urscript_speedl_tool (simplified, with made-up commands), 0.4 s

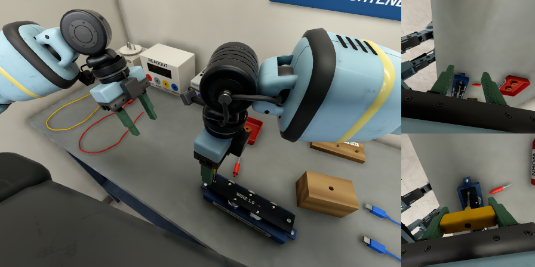R 36 341 205, -1 100 -1, 53 1 85, 75. L -143 326 314, 28 94 -18, 51 1 86, 54. Base. Camera 484, 0 76 65, 100 0 0

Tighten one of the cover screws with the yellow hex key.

right: speedl(in_tool([0.001, 0.002, 0.000, 0.00, -0.01, -0.40]), a=5)
right: rq_move(107)
left: speedl(in_tool([0.000, 0.000, 0.000, 0.00, 0.00, 0.00]), a=5)
left: rq_move(131)
set_base([0.000, 0.000, 0.000])
